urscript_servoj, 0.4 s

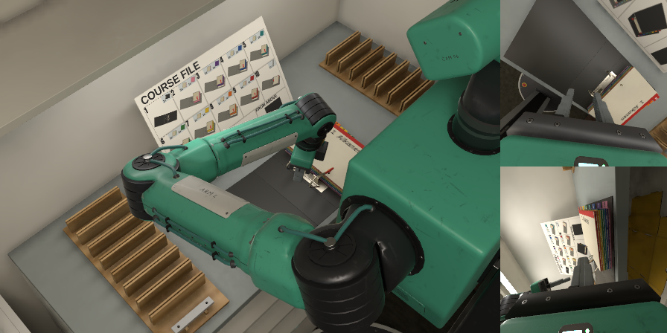R joints 22 55 -115 118 -76 -94 33, 288 -256 927, 98 5 -16, -17 2 -99, 0. L joints 70 6 -101 105 61 -83 -49, 407 -100 994, 10 -3 -99, 46 -88 7, 38. Torso joints 835. Base. Camera -86 574 2086, 42 -43 -79, -72 -70 0
servoj([0.3776, 0.9599, -2.0016, 2.0547, -1.3208, -1.6408, 0.5702]) # right
rq_move(255) # right
servoj([1.2232, 0.0969, -1.7681, 1.8278, 1.0635, -1.4418, -0.8547]) # left
rq_move(166) # left
set_torso([0.835])
set_base([0.000, 0.000, 0.0000])

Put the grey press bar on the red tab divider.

servoj([0.4626, 0.8742, -1.8916, 2.3011, -0.8814, -1.6248, 0.2668]) # right
rq_move(254) # right
servoj([1.1917, 0.3821, -1.7557, 2.0607, 1.0253, -1.4699, -0.6059]) # left
set_torso([0.836])
set_base([0.000, 0.000, -0.0005])
